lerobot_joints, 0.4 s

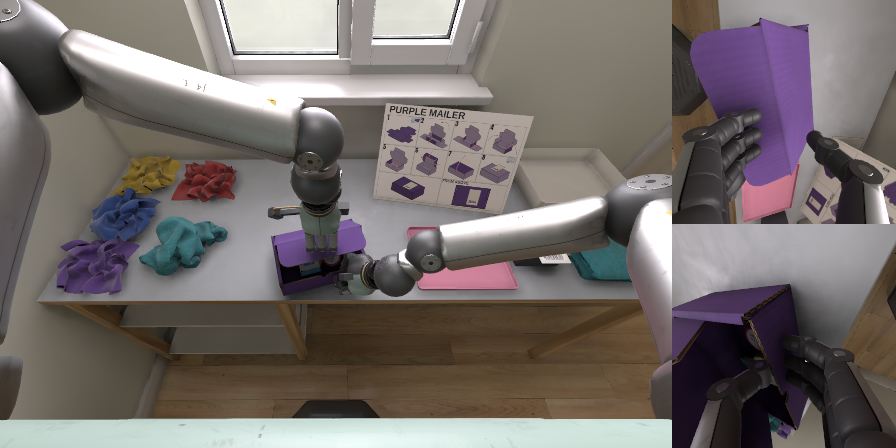R joints 78 34 -118 116 -25 -42 -44, 482 -24 817, 45 37 -82, -85 -10 -51, 1, tips 0 -12 143, 23 7 145, 0 7 145, -23 7 145. L joints 108 13 -113 111 -68 -8 7, 515 29 966, 31 1 -95, 95 2 31, 50, tips 0 35 145, 23 -33 147, 0 -33 147, -23 -33 147. Torso joints 761. Base. Head 0 52. Camera 130 -1 1481, 61 0 -79, 0 -100 0
{"right_j1.pos": 77.7, "right_j2.pos": 34.1, "right_j3.pos": -117.7, "right_j4.pos": 116.0, "right_j5.pos": -25.2, "right_j6.pos": -41.7, "right_j7.pos": -43.9, "right_grip.pos": 1, "right_thumb_x.pos": 0.0, "right_thumb_y.pos": -11.7, "right_thumb_z.pos": 143.2, "right_index_x.pos": 23.0, "right_index_y.pos": 7.0, "right_index_z.pos": 145.4, "right_middle_x.pos": 0.0, "right_middle_y.pos": 7.1, "right_middle_z.pos": 144.7, "right_ring_x.pos": -23.0, "right_ring_y.pos": 7.3, "right_ring_z.pos": 145.4, "left_j1.pos": 108.2, "left_j2.pos": 13.2, "left_j3.pos": -113.3, "left_j4.pos": 110.8, "left_j5.pos": -68.5, "left_j6.pos": -8.0, "left_j7.pos": 7.3, "left_grip.pos": 40, "left_thumb_x.pos": 0.0, "left_thumb_y.pos": 34.9, "left_thumb_z.pos": 144.8, "left_index_x.pos": 23.0, "left_index_y.pos": -33.5, "left_index_z.pos": 146.6, "left_middle_x.pos": 0.0, "left_middle_y.pos": -32.9, "left_middle_z.pos": 146.5, "left_ring_x.pos": -23.0, "left_ring_y.pos": -33.1, "left_ring_z.pos": 146.6, "t1.pos": 761.3, "forward.pos": 0.0, "left.pos": 0.0, "turn_left.pos": 0.0, "pan.pos": -0.1, "tilt.pos": 52.0}

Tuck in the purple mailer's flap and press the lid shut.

{"right_j1.pos": 72.8, "right_j2.pos": 26.8, "right_j3.pos": -111.7, "right_j4.pos": 116.4, "right_j5.pos": -41.0, "right_j6.pos": -56.5, "right_j7.pos": -19.4, "right_grip.pos": 0, "right_thumb_x.pos": 0.0, "right_thumb_y.pos": 1.4, "right_thumb_z.pos": 137.1, "right_index_x.pos": 23.0, "right_index_y.pos": -0.9, "right_index_z.pos": 142.2, "right_middle_x.pos": 0.0, "right_middle_y.pos": 3.0, "right_middle_z.pos": 143.4, "right_ring_x.pos": -23.0, "right_ring_y.pos": -1.7, "right_ring_z.pos": 141.5, "left_j1.pos": 108.4, "left_j2.pos": 15.4, "left_j3.pos": -113.8, "left_j4.pos": 112.3, "left_j5.pos": -68.2, "left_j6.pos": -8.6, "left_j7.pos": 6.6, "left_grip.pos": 39, "left_thumb_x.pos": 0.0, "left_thumb_y.pos": 35.1, "left_thumb_z.pos": 144.8, "left_index_x.pos": 23.0, "left_index_y.pos": -34.6, "left_index_z.pos": 146.7, "left_middle_x.pos": 0.0, "left_middle_y.pos": -32.5, "left_middle_z.pos": 146.5, "left_ring_x.pos": -23.0, "left_ring_y.pos": -33.3, "left_ring_z.pos": 146.7, "t1.pos": 760.4, "forward.pos": 0.1, "left.pos": -0.1, "turn_left.pos": 0.0, "pan.pos": -0.2, "tilt.pos": 51.9}
